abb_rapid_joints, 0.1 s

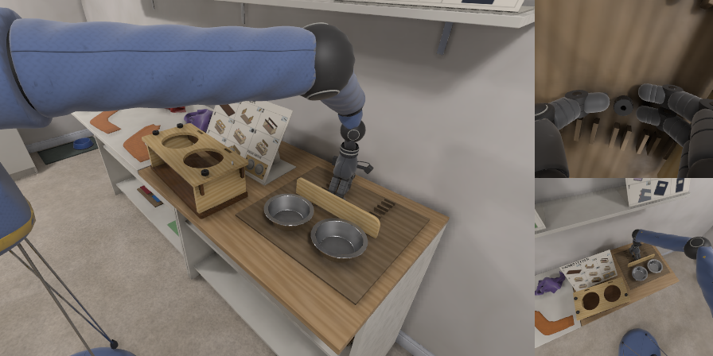R joints 90 38 -123 58 -60 16 -67, 927 -507 14, 0 1 -100, -100 -3 0, 33, tips 0 -29 159, 15 27 160, -15 27 160. Torso joints 784. Base. Camera 55 -794 685, 68 48 -56, 57 -82 0
MoveAbsJ [89.6,37.5,-123.3,58.3,-60.1,16.5,-66.6], vmax, fine, tool0;
g_MoveTo 32.9;
Set_thumb [0.0,-28.5,158.7];
Set_index [15.2,26.7,160.4];
Set_middle [-15.2,27.1,160.1];
Set_torso [783.9];
Set_base [0.0,0.0,0.0];

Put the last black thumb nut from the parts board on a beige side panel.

MoveAbsJ [89.6,37.3,-123.2,58.4,-60.1,16.4,-66.4], vmax, fine, tool0;
g_MoveTo 32.5;
Set_thumb [0.0,-28.1,158.9];
Set_index [15.2,26.8,160.3];
Set_middle [-15.2,26.9,160.0];
